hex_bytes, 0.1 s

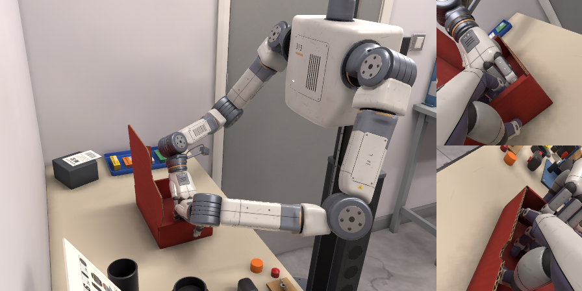R -65 693 1011, 0 100 -2, 41 -2 -91, 56, tips 16 30 123, 25 134 107, 4 67 125, -13 66 122, -27 69 109. L -42 670 909, -8 97 24, 31 25 -92, 21, tips 15 -31 123, 21 -68 125, 4 -65 125, -12 -65 121, -27 -68 109. Base. Camera 710, 2 41 91, 100 -4 0

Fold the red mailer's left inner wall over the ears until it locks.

8008008008008008005A88008008008008008008008008008008008008008008008017E876580080080085680080080080181C8038007DA8018008118058087EA803800800800
